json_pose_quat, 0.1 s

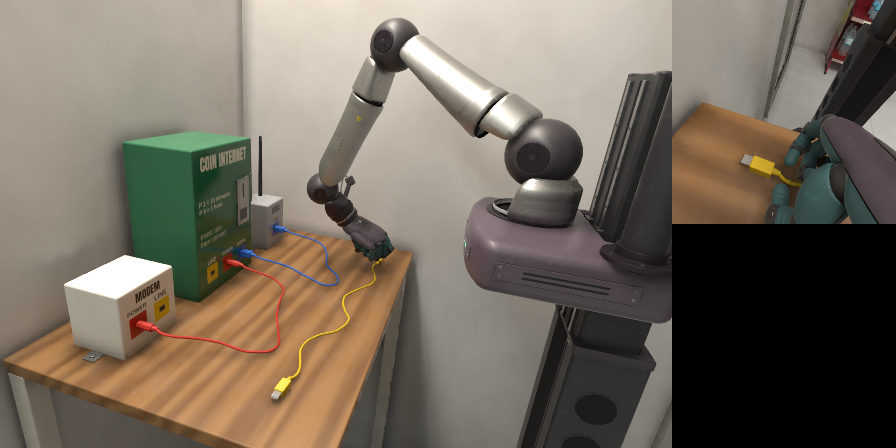R 370 -223 27, -4 -37 -93, -100 10 0, 10, tips 17 29 106, 17 65 108, 6 43 74, -10 40 66, -21 39 60. Camera 182 748 464, 27 -90 -34, -95 -31 6
{"arm": {"position": [0.370, -0.223, 0.027], "rotation": [0.143, 0.660, -0.726, 0.128], "gripper": 0.010, "thumb": [0.017, 0.029, 0.106], "index": [0.017, 0.065, 0.108], "middle": [0.006, 0.043, 0.074], "ring": [-0.010, 0.040, 0.066], "little": [-0.021, 0.039, 0.060]}}

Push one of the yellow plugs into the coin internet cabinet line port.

{"arm": {"position": [0.359, -0.225, 0.011], "rotation": [0.140, 0.676, -0.712, 0.130], "thumb": [0.017, 0.028, 0.107], "index": [0.017, 0.066, 0.108]}}
